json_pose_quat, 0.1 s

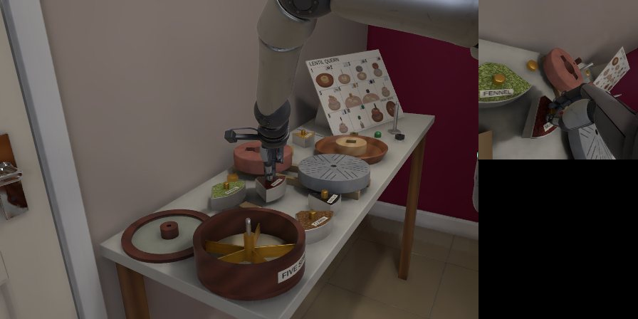R 524 -320 57, 0 0 -100, 42 -91 0, 7, tips 13 29 105, 20 49 106, 6 49 105, -8 36 48. Base. Camera 130 413 418, 51 -78 -36, -85 -53 -5
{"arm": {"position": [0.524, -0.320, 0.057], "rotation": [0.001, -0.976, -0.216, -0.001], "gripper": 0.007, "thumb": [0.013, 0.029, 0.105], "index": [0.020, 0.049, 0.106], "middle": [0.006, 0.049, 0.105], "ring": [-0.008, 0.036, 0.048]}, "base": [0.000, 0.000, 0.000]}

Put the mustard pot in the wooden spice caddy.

{"arm": {"position": [0.527, -0.312, 0.103], "rotation": [0.002, -0.970, -0.241, 0.000], "gripper": 0.000, "thumb": [0.014, 0.037, 0.103], "index": [0.019, 0.045, 0.105], "middle": [0.005, 0.045, 0.104]}}
